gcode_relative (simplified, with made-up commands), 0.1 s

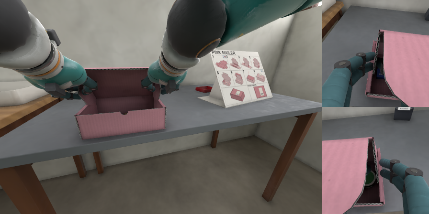R 548 -120 125, 86 -2 -51, -3 -100 -2, 15, tips 0 -17 145, 12 15 146, -12 16 147. L 553 98 126, 86 0 -51, 2 -100 3, 0, tips 0 7 145, 12 -7 146, -12 -9 146. Base. Camera 189 -26 202, 90 -26 -36, -28 -96 0

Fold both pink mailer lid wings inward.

T1 G91 G1 X-8.1 Y-0.4 Z1.1 A0.0 B0.0 C0.0 S15.3
